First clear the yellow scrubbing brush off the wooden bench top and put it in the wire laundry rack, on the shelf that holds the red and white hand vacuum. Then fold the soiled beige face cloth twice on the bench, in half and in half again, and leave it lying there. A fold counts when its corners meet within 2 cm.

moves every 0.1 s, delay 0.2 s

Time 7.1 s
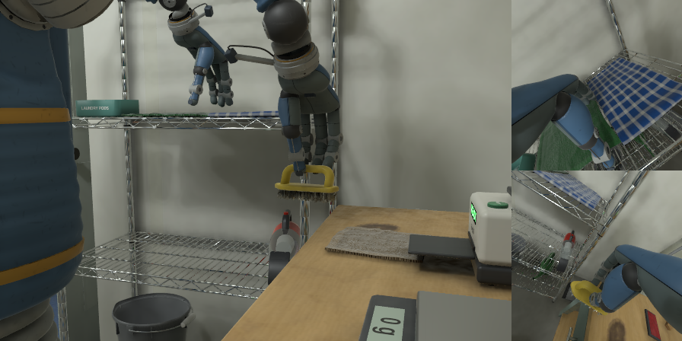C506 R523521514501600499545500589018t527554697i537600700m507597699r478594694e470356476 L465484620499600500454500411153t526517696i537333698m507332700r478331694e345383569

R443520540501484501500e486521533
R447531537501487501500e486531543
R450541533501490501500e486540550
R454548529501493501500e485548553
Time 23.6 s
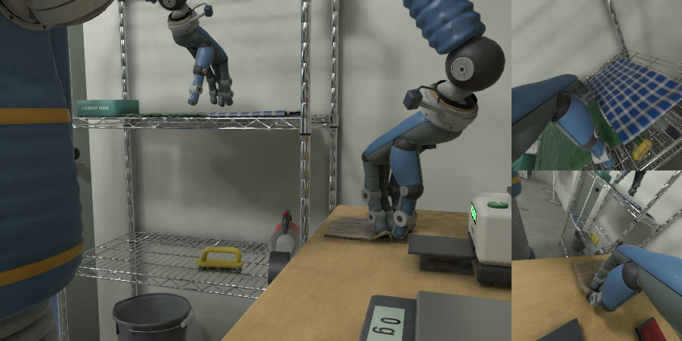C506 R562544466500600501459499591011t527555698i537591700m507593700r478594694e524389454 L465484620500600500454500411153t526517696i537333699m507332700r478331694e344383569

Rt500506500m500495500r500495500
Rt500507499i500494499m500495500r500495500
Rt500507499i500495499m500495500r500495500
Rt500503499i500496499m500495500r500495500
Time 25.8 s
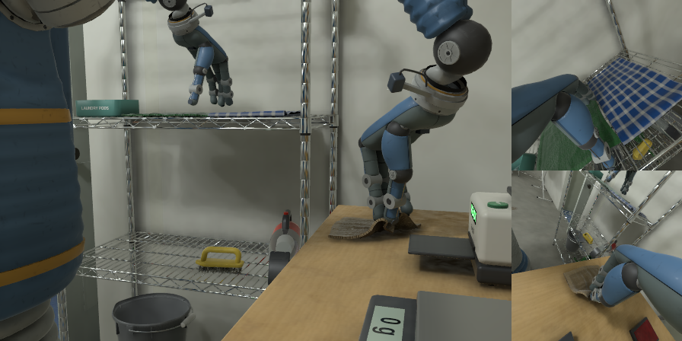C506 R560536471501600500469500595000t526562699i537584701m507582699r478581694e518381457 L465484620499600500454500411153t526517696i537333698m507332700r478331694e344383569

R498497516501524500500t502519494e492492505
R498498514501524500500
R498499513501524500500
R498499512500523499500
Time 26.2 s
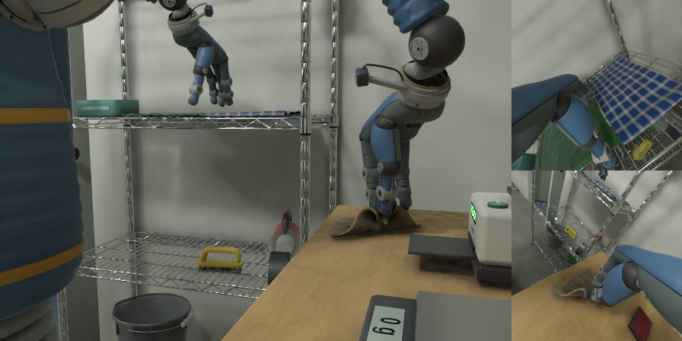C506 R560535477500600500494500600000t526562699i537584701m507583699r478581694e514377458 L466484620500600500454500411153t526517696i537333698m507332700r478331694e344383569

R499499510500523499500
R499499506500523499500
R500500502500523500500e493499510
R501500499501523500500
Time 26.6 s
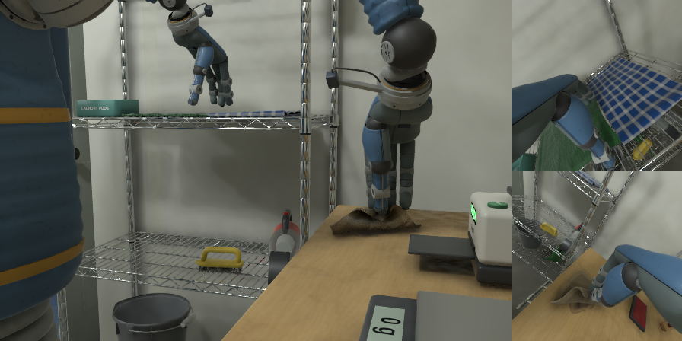C506 R560535481500600500522500598000t526562699i537584701m507583699r478581694e510373459 L465484620500600500454500411153t526517696i537333699m507332700r478331694e344383569

R501500498501523500500
R501499497500523500500
R501500497500523500500
R501500497500523499500
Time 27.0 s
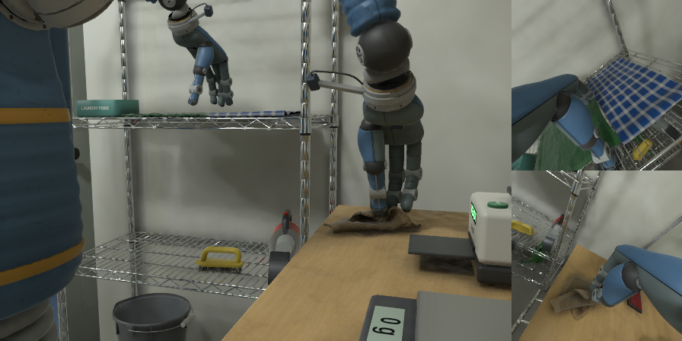C506 R561536482500600501547500588000t525563698i537584701m507583699r478581694e507371461 L465484620500600500454500411153t526517696i537333698m507332700r478331694e344383569

R503501497500523499500
R505501497499523500500
R508502498499523500500e487509527
R510502498499523500500e487511528
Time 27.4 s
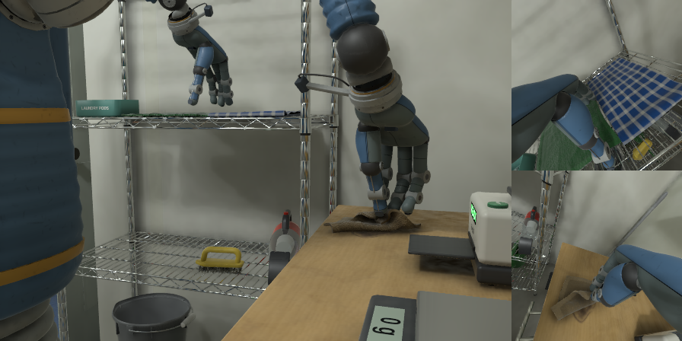C506 R562536481500600501569499572000t525563698i537584701m507583699r478581694e503372468 L465484620500600500454500411153t526517696i537333699m507332700r478331694e344383569

R511503498500523499500e484516535
R511502498500521499500e481520541
R509501499500517499500e481521540
R506500499499513499500e484518533
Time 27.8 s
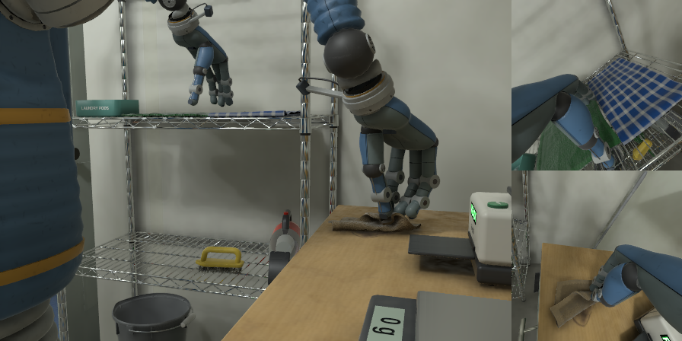C506 R566538480500600501587500549000t525563698i537584701m507583700r478581694e496375479 L465484620500600500454500411153t526517696i537333698m507332700r478331694e344383569

R503499500e490514522
Re495509513
hold
hold
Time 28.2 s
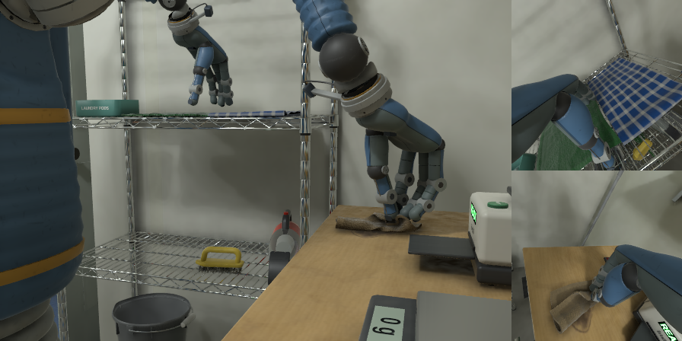C506 R568539480500600501594500535000t525563698i537584701m507584700r478581694e492378486 L465484620500600500454500411153t526517696i537333699m507332700r478331694e344383569

R499498499500500500500
hold
hold
R502498499
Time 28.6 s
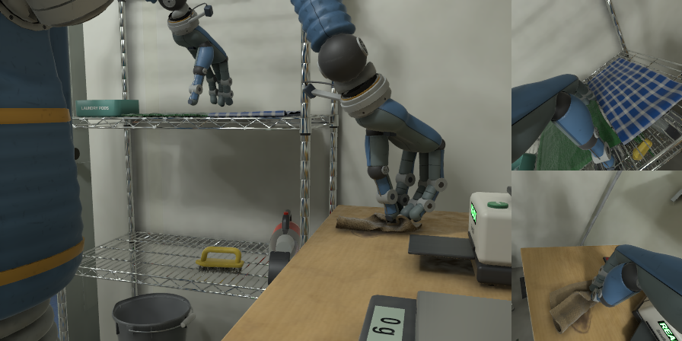C506 R568539480500600500594500535000t525563698i537584701m507584700r478581694e491378487 L465484620500600500454500411153t526517696i537333699m507332700r478331694e344383569

R505498498
R507498497
R508498496
hold
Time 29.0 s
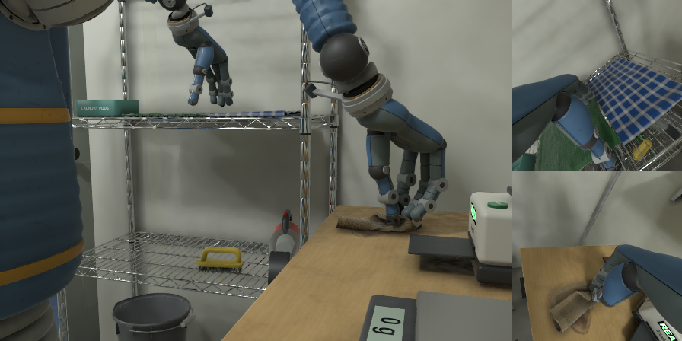C506 R569539480500600500594500535000t525563698i537584701m507584700r478581694e492378486 L465484620500600500454500411153t526517696i537333698m507332700r478331694e344383569

hold
hold
hold
hold
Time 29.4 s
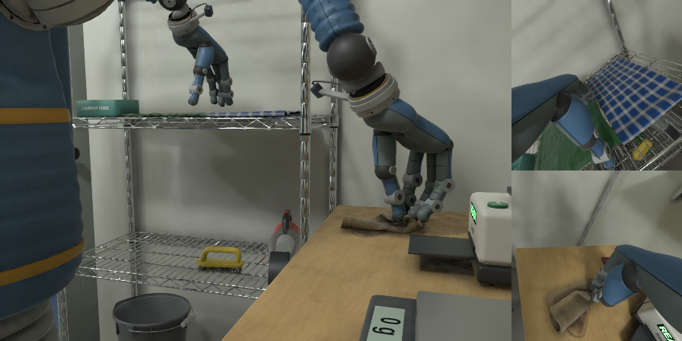C506 R571539479500600500594500535000t525563698i537584701m507584700r478581694e494378485 L466484620500600500454500411153t526517696i537333698m507332700r478331694e344383569

R500495501
R501491504
R503490508
R503493510
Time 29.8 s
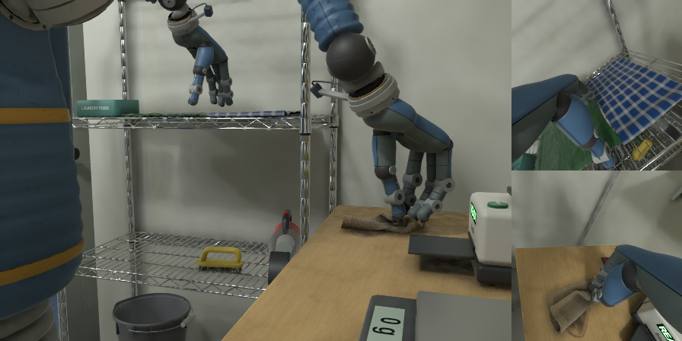C506 R571539479500600500594500535000t525563698i537584701m507584700r478581694e494378485 L465484620500600500454500411153t526517696i537333698m507332700r478331694e344383569

R503499510
R502503508
R501504505
hold
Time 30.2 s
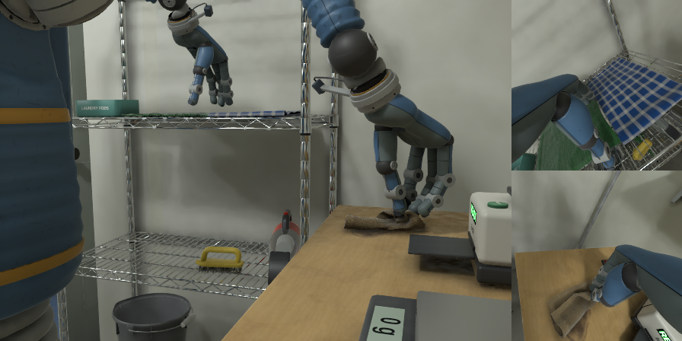C506 R573537482500600500594500535000t525563698i537584701m507584700r478581694e493377485 L465484620500600500454500411153t526517696i537333699m507332700r478331694e344383569

hold
hold
hold
R501492503
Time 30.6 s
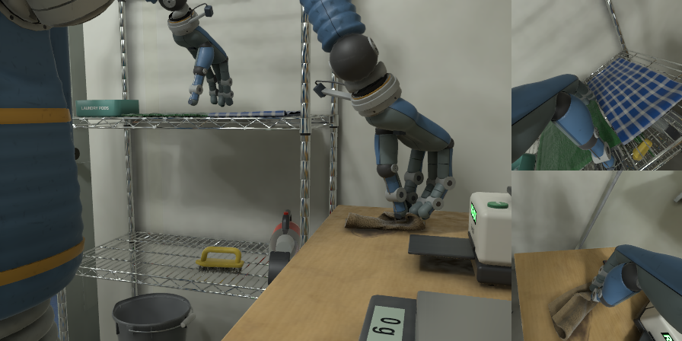C506 R573538483500600500594500535000t525563698i537584701m507584700r478581694e493379486 L466484620500600500454500411153t526517696i537333699m507332700r478331694e344382569

R504487508
R507485513
R508488516e502496494
R506492512
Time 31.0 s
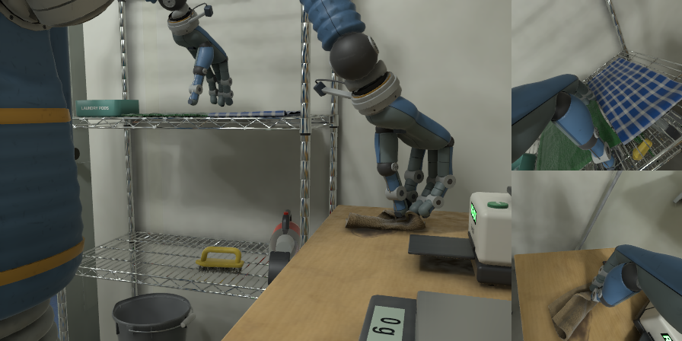C506 R574536485500600500594500535000t525563698i537584701m507584700r478581694e492377485 L465484620500600500454500411153t526517696i537333698m507332700r478331694e344383569

hold
hold
hold
hold
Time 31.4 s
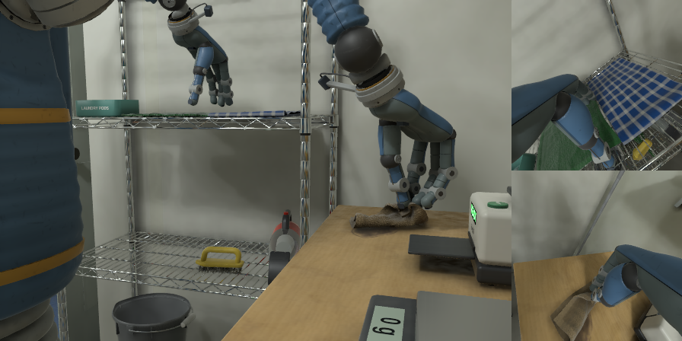C506 R576534489500600500594500535000t525563698i537584701m507584700r478581694e492375484 L465484620500600500454500411153t526517696i537333699m507332700r478331694e344383569

hold
R498502496
R498506493
R497510490
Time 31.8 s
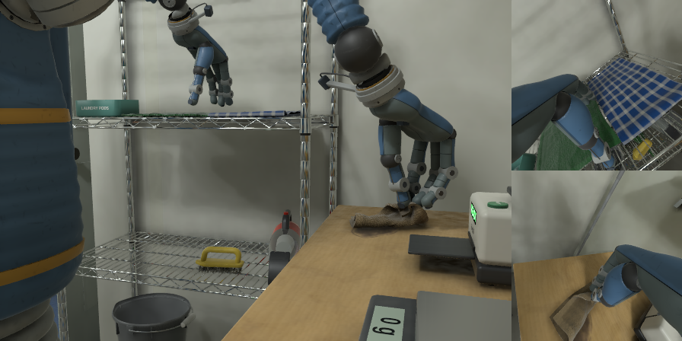C506 R576534489500600500594500535000t525563698i537584701m507584700r478581694e492375484 L465484620500600500454500411153t526517696i537333699m507332700r478331694e344383569

R497510490
R498506492
R498502495
hold
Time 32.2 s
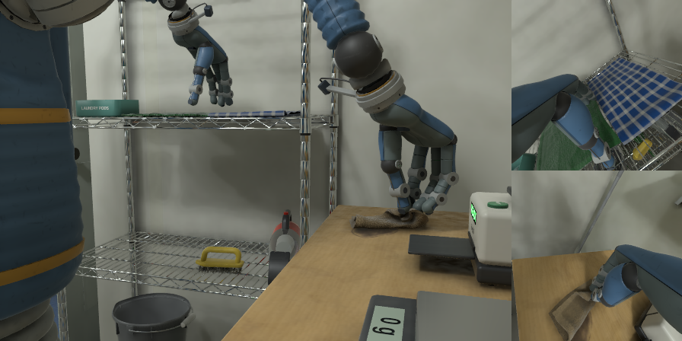C506 R576537486500600500594500535000t525563698i537584701m507584700r478581694e493378485 L465484620500600500454500411153t526517696i537333699m507332700r478331694e344383569

hold
hold
Ri499487495m500496498
Rt503506497i500499499m500506500r499510501
Rt502483500i500524503m500520501r499527502
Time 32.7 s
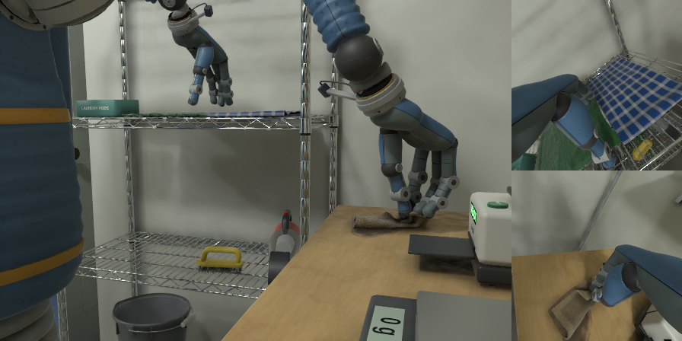C506 R576538485500600500594500535000t525563698i537584701m507584700r478581694e494379486 L465484620500600500454500411153t526517696i537333698m507332700r478331694e344383569

Rt502471500i500532500m500529501r500533501
Rt501466501i499534498m500531500r501532499
Rt500477500i500520497m500521499r501517498
Rr500508499
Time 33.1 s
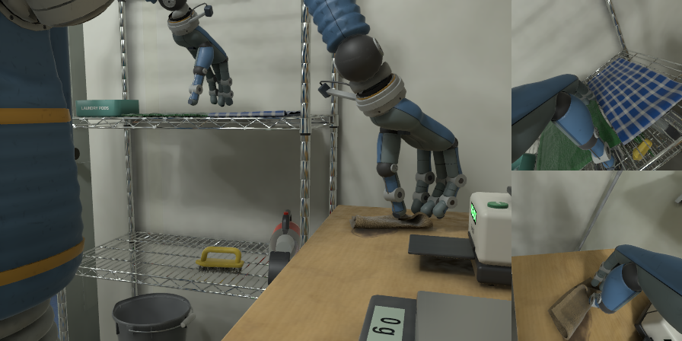C506 R576538485500600500594500535038t527544698i537608702m507607700r478610695e494379486 L465484620500600500454500411153t526517696i537333698m507332700r478331694e344383569

Ri500502500m500503500
Rt500499500r500501500
hold
hold
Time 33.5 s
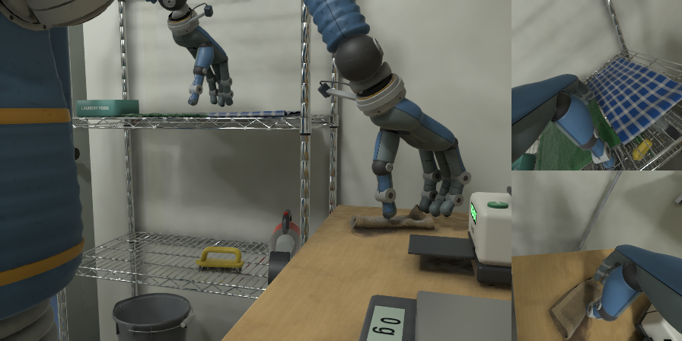C506 R576538485500600500594500535068t526527698i537622700m507622700r478623694e494379486 L465484620500600500454500411153t526517696i537333698m507332700r478331694e344383569

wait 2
R499497499
R499494500
R499489499
R498482500e498489491
R497476499500501500500e495483488
R495473501500503500500e490482490
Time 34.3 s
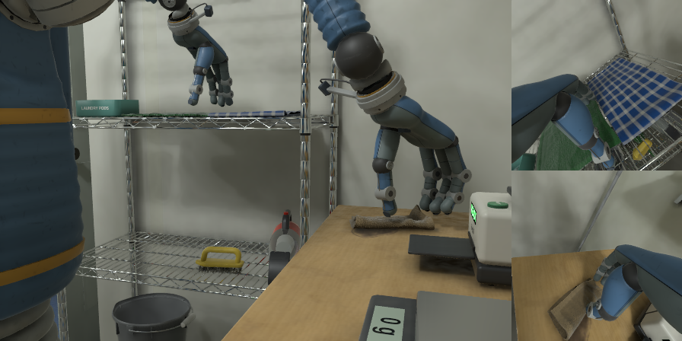C506 R576536485500600500594500535068t526528698i537622700m507622700r478623694e493377484 L465484620500600500454500411153t526517696i537333698m507332700r478331694e344383569

R491479502500509500500e480491508
R487487504500514500500e470504527
R484495506500519500500e462514541
R482499507500521500500e459519545
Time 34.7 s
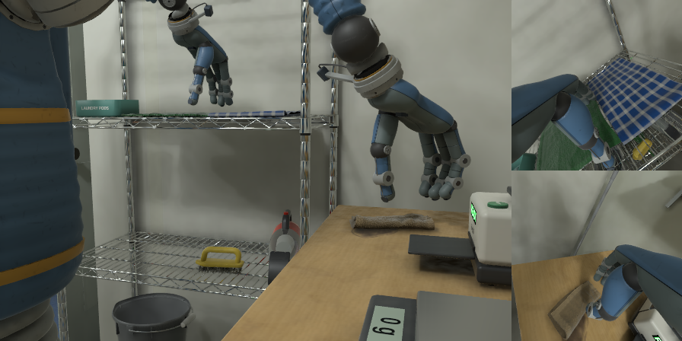C506 R575530485500600501595500530068t526528698i537622700m507622700r478623694e489372482 L465484620499600500454500411153t526517696i537333699m507332700r478331694e344383569

R482500507500521500500e460520541
R483500506499520500500e464518534
R486499504499516500500e473514524
R489499503499512500500
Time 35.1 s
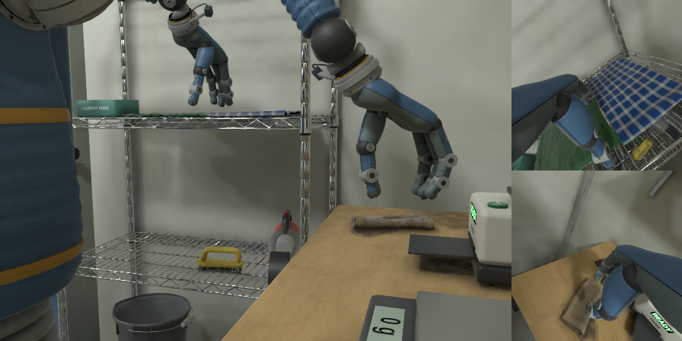C506 R570530488500600501600500507068t526528698i537622700m507622700r478623694e476376495 L465484620500600500454500411153t526517696i537333698m507332700r478331694e345383569

hold
R496498501500503500500
R498498500
hold
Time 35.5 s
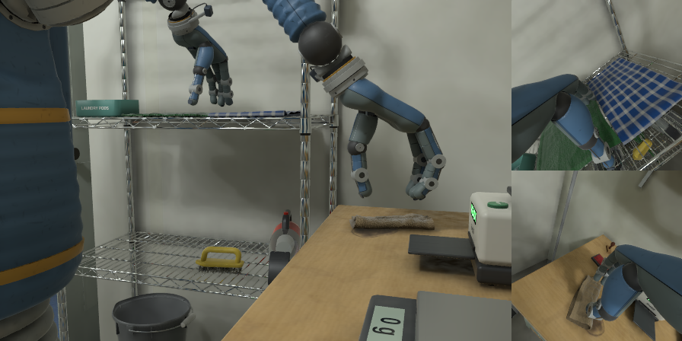C506 R567530489500600500600500493068t526528698i537622700m507622700r478623694e467379502 L465484620500600500454500411153t526517696i537333699m507332700r478331694e345383568

hold
R499504500
R500511501500499500500e504520513
R500519501e503531520
R500523501499499500500e501537524
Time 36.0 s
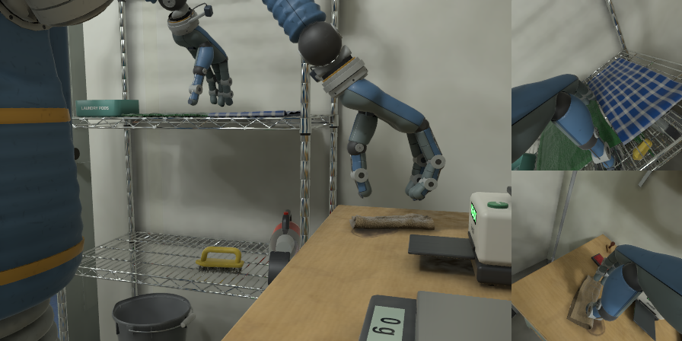C506 R567530489500600501600500493068t526528698i537622700m507622700r478623694e466379502 L465484620500600500454500411153t526517696i537333699m507332700r478331694e345383568

R499523500
R498521499
R498518499
R498515499
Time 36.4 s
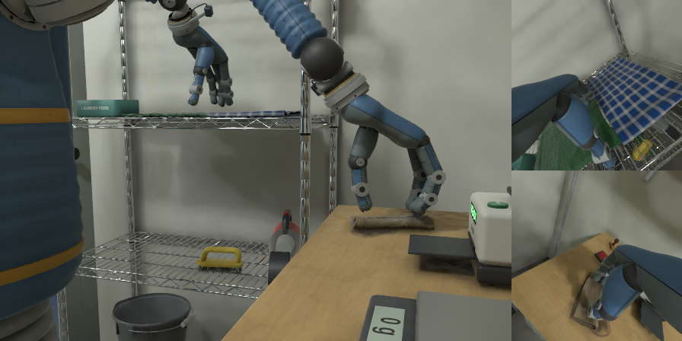C506 R567538489499600500600501494068t526528698i537622700m507622700r478623694e467388508 L466484620500600500454500411153t526517696i537333698m507332700r478331694e345383568

hold
hold
hold
hold
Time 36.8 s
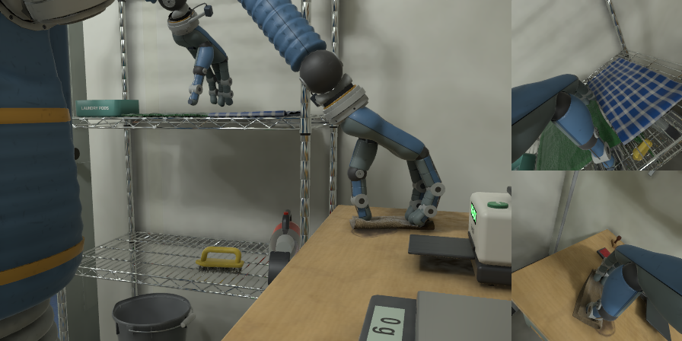C506 R567543489500600500600500494068t526527698i537621700m507621700r478623694e467395512 L465484620500600500454500411153t526517696i537333699m507332700r478331694e345382568

hold
R499500499t500506500i500495500m500495500r500495500
hold
Ri500494500m500495500r500495500
R498500499t500505500i500494500m500495500r500494500
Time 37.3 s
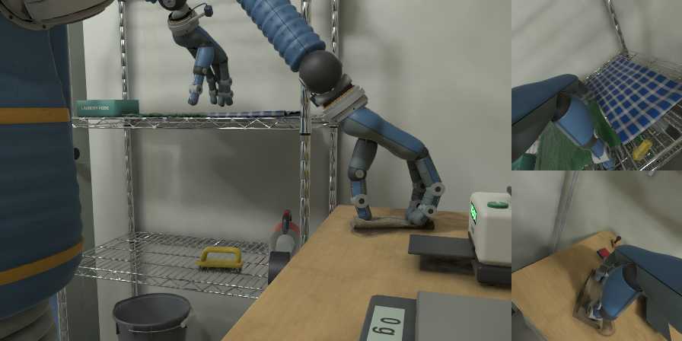C506 R567543489500600500600500494064t526530698i537619700m507619700r478620694e466396512 L465484620500600500454500411153t526517696i537333698m507332700r478331694e345383568

Ri500494500m500495500r500494500
Rt500505500i500494500m500495500r500494500
Rt500505500i500494500m500495500r500494500
Rt500505500i500494500m500495500r500494500
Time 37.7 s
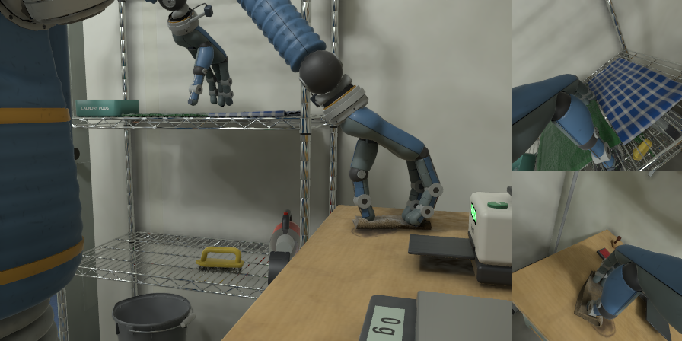C506 R567543490500600500600500494053t526534698i537613700m507613699r478613694e466396512 L465484620500600500454500411153t526517696i537333699m507332700r478331694e345383568

Rt500506500i500494500m500495500r500494500
Rt500506499i500494499m500495500r500494500
Rt500506499i500494499m500495500r500494500
Rt500506500i500494500m500495500r500494500
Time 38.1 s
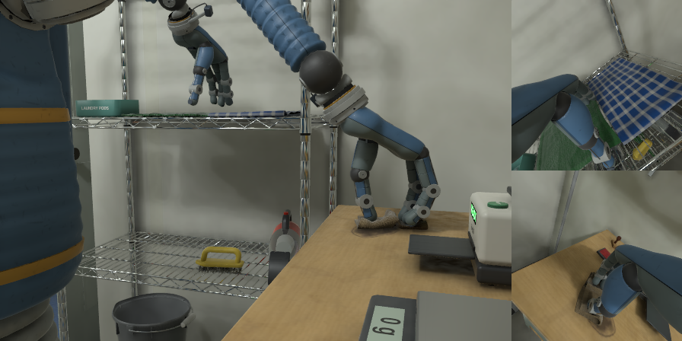C506 R567543490500600500600500494043t526538698i537607700m507608699r478607694e466396512 L465484620500600500454500411153t526517696i537333698m507332700r478331694e345383568

Rm500496500r500494500
Rt500504500i500496500m500496500r500494500
Rt500506500i500494500m500496500r500494500
Rt500506500m500496500r500494500
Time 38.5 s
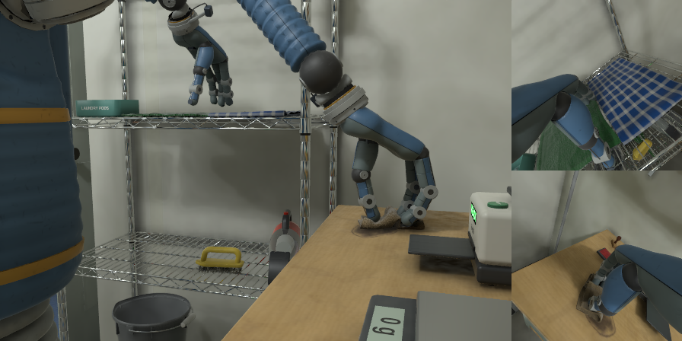C506 R567543490500600500600500494030t526545698i537600700m507602699r478598694e466396512 L465484620500600500454500411153t526517696i537333699m507332700r478331694e345383568

Rt500506500i500495500m500496500r500494500
Rt500506500i500494500m500496501r500494500
Rt500506500i500494500m500496501r500494500
Rt500506500i500494500m500495500r500494500
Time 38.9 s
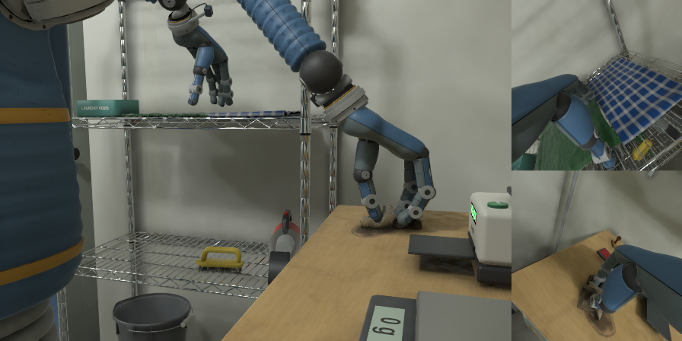C506 R567543490500600500600500494021t526550698i537595700m507597699r478592694e466396512 L465484620500600500454500411153t526517696i537333699m507332700r478331694e345383568

Rt500507499i500493499m500494499r500494499
Rt500507499i500493499m500494499r500495499
Rt500507499i500492499m500495500
Rt500502499i500498499m500495500
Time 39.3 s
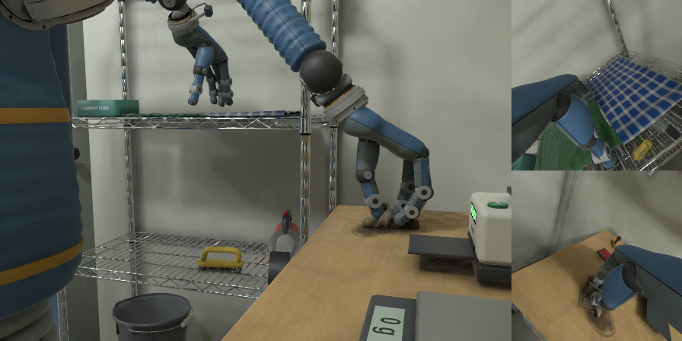C506 R567543490500600500600500494008t526556699i537589700m507591699r478583694e466396512 L465484620500600500454500411153t526517696i537333698m507332700r478331694e345383568

Rm500495500
Rm500494500
Rm500494499
Rm500498499
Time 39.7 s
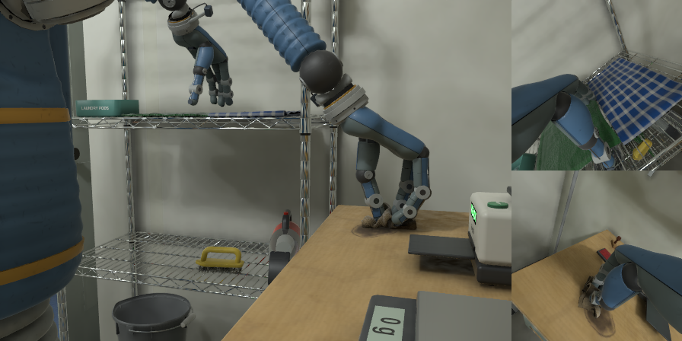C506 R567543490500600500600500494006t526555698i537588700m507587700r478581693e466396512 L465484620500600500454500411153t526517696i537333698m507332700r478331694e345383568

Rt501509498i500495498m500498498
Rt502515496i500492497m500497498
Rt502519495i500489497m500495498
hold
hold
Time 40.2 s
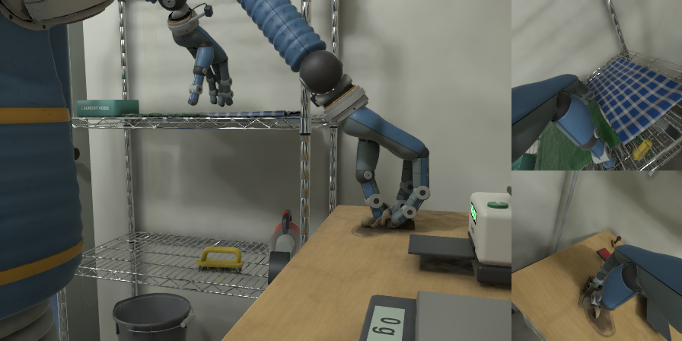C506 R567543490500600500600500494003t526557698i537587700m507585700r478581693e466396512 L465484620500600500454500411153t526517696i537333698m507332700r478331694e345383568

Rt502518495m501494498
Ri499489496
hold
Rt502519494m500494497
hold
R498499499
R497492500500500503500
R495483500501500506500
R491474502501500510500e533442450
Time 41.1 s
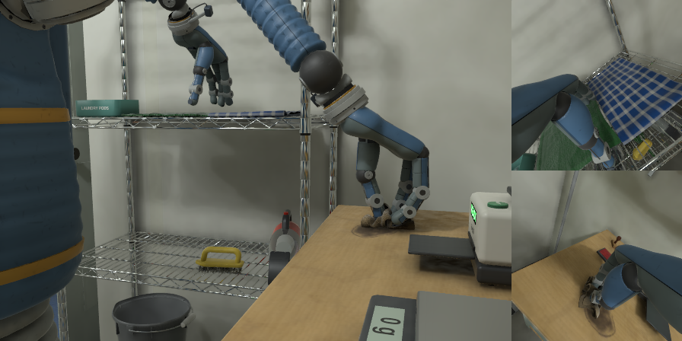C506 R567543490500600500600500494002t526558698i537587700m507584700r478581693e466396512 L465484620500600500454500411153t526517696i537333698m507332700r478331694e345383568

R487468503501501512500e543429428
R479469506502503514500e553426407
R465475512503505517500e561434393
R452484517505508520500
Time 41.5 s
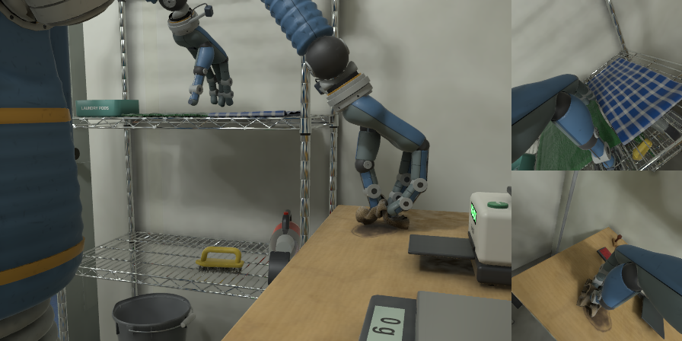C506 R564536490490599500599510492002t526558698i537587700m507584700r478581693e476375494 L466484620500600500454500411153t526517696i537333698m507332700r478331694e345382568

R442490522506509522500
R436495523506510523500
R435497523506510523500e555501426
R437503522505510522500e551513444
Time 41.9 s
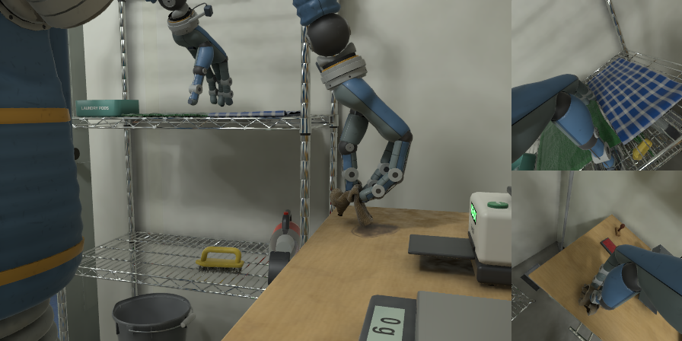C506 R548531495471595506594530484001t526558698i537586700m507584700r478581693e492361464 L465484620500600500454500411153t526517696i537333699m507332700r478331694e344383569

R442514519505510521500e548524464
R458524513504508517500
R486529503503505512500
R514525494
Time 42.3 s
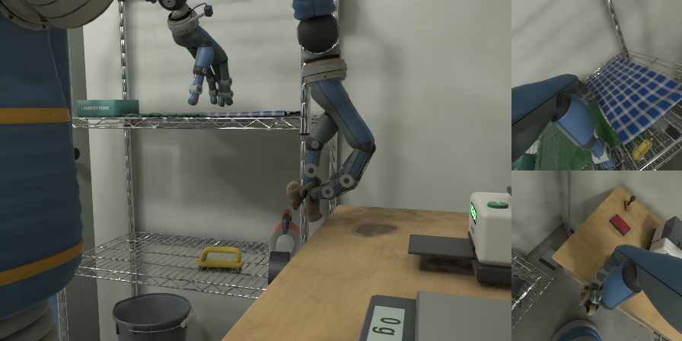C506 R530532502454588514584548476001t526558698i537586700m507584699r478581693e501362453 L465484620500600500454500411153t526517696i537333698m507332700r478331694e344383569

R534516487e539531477
R542507483e534526472
R545501483e528522472
R545498483e525521473
